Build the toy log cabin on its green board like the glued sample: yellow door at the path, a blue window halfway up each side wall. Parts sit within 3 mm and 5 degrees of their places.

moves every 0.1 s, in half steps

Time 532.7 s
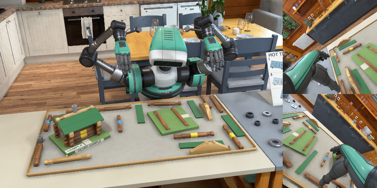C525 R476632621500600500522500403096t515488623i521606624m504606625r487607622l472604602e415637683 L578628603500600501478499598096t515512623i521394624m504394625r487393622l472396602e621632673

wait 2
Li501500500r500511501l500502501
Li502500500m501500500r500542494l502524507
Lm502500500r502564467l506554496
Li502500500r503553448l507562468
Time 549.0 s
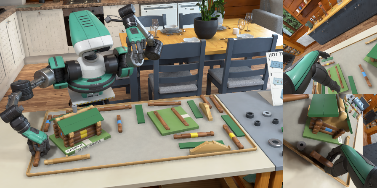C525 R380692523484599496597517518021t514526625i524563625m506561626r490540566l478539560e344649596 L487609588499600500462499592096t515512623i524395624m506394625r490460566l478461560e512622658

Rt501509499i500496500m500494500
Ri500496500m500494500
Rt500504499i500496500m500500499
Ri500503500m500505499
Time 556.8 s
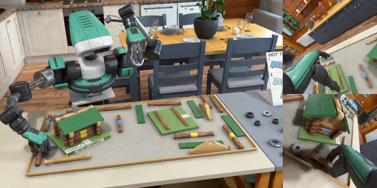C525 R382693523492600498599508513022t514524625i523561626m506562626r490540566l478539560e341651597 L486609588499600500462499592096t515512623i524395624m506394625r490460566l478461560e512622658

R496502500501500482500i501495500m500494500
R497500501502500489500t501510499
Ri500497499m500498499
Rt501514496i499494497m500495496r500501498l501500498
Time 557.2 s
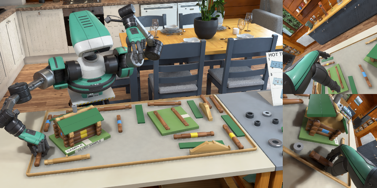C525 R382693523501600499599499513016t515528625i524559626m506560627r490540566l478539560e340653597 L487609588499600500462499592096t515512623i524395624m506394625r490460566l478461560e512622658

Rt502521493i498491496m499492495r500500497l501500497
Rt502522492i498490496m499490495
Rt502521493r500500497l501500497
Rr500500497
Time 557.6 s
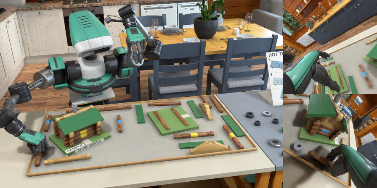C525 R382693523501600499599499513015t515530625i524559625m506560625r490540563l479539557e340653597 L487609588499600500462499592096t515512623i524395624m506394625r490460566l478461560e512622658

R500496500l501501497
R500482500r500500497
R502464501e504480500
R501442505r500501497l500500498e501470503
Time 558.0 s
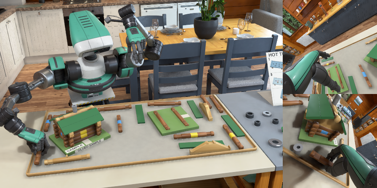C525 R382690523501600499599499513015t515530625i524559625m506560625r490540559l479540554e341651597 L486609588499600501462499592096t515512623i524395624m506394625r490460566l478461560e512622658

R500424512
R499410518
R501400522r500501499l500501499
R503398523
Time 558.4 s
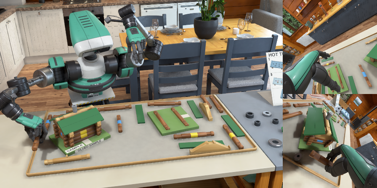C525 R382672526501600499599499513015t515530625i524559625m506560625r490541557l479540552e340644598 L487609588499600501462499592096t515512623i524395624m506394625r490460566l478461560e512622658

R503396523
R502398524r499501499l500501499
R500400523e518452506
R501418519e521456508
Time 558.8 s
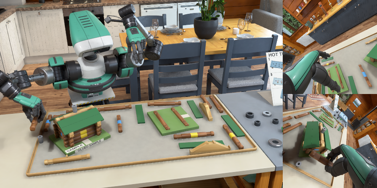C525 R382651531501600499599499513015t515530625i524559625m506560625r490542556l478542551e343636599 L487609588499600501462499592096t515512623i524395624m506394625r490460566l478461560e512622658

R501440514e520468505
R502468508e512484503
Re504494500 Le498506496
hold
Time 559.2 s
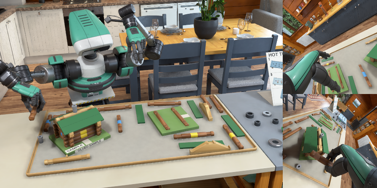C525 R382643533501600499599499513015t515530625i524559625m506560625r490542556l478542551e345631599 L486609588499600500462500592096t515512623i524395624m506394625r490460566l478461560e512621658

hold
hold
hold
hold
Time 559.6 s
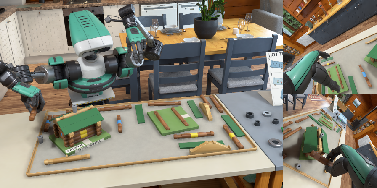C525 R382643532501600499599499513015t515530625i524559625m506560625r490542556l478542551e345631599 L487609588499600500462499592096t515512623i524395624m506394625r490460566l478461560e512622658

B500502500
R500500500 B501510500
B502521500
B503532500
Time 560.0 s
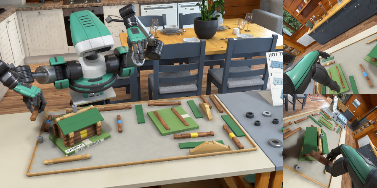C525 R385644533501600499599499513015t515530625i524559625m506560625r490542556l478542551e349631600 L489609589500600501462499592096t515512623i524395624m506394625r490460566l478461560e516622659

B504541500
B505550500
B506558499
B507564499
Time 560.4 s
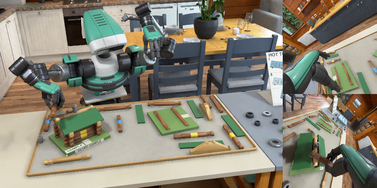C525 R405644539501600499599499513015t515530625i524559625m506560625r490542556l478542551e368631606 L509609595500600501462499592096t515512623i524395624m506394625r490460566l478461560e535622665

B507568500
B507570500
B507570500
Ri498489496r500501500 B507567500
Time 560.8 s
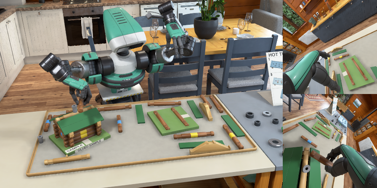C525 R433643548501600499599499513015t515530625i524559625m506560625r490542556l478542551e396631614 L537609603499600500462499593096t515512623i524395624m506394625r490460566l478461560e562622673

B507563500
B506558499
B505551500
B504542500
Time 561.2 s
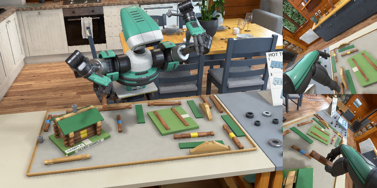C525 R456643554501600499599500513015t515530625i524559625m506560625r490543556l478542551e419631621 L561609609499600500462499593096t515512623i524395624m506394625r490460566l478461560e586622679

B503532500
B502521500
B501509500
hold
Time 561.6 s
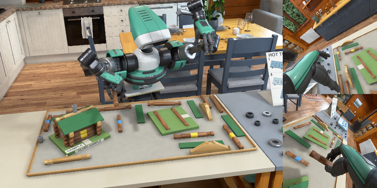C525 R466643557500600499599500513015t515530625i524559625m506560625r490543556l478542551e428631624 L570609612499600500462499593096t515512623i524395624m506394625r490460566l478461560e595622682

hold
hold
hold
R503480502 L503482502t500498501i500505501m500502500e493482508
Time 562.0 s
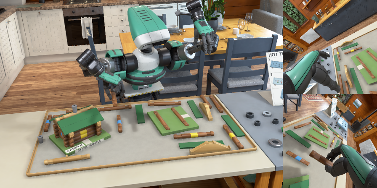C525 R465643557501600499599499513015t515530625i524559625m506560625r490543556l478542551e428631624 L569609612500600501462499593096t515512623i524395624m506394625r490460566l478461560e595622682

R502466504500502500500 L501468503500504500500t500493501i500511501m500508500e489466512
R513464514500510500500 L499478509500514500500t500489501i500514501m500512500e504478521
R527476525500520500500 L505506515500524500500t500488501i500512500m500512500e527498525
R543500534500528500500 L511536518500532500500t500487500i500511500m500512500e551522536
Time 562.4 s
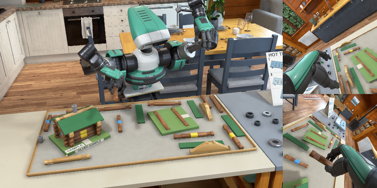C525 R468638559501600499600499506015t515530625i524559625m506560625r490543556l478542551e427629625 L570606613500600501471499596080t515502624i524409626m506405625r490460566l478461560e596618686

R552518541500534500500 L512550519499538502500t500488500i500511500m500512500e559536538
R555532545500536500500 L514560520500540500500t500488500i500511500m500512500
R557534546501538498500 L511560520500540500500t500488500i500511500m500512500
R557536546499538497500 L510560519502540501500t500489500i500511500m500512500
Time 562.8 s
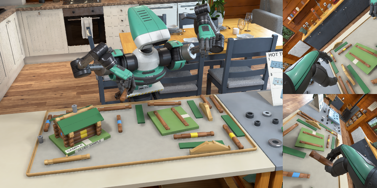C525 R479643568500600499598500481015t515530625i524559625m506560625r490543556l478542551e412635629 L572618617500600501498500600052t515488625i524422626m506419625r490460566l478461560e607627692

R556536548499538497500 L511560520502540501500t500490500i500505500m500511500
R554538547501536498500 L511560520501540503500t500492500i500505500m500505500
R555538545501536498500 L511560520499538502500t500497500m500504500
R556540543501536498500e488500509 L511560520500538500500t500501500i500501500m500501500
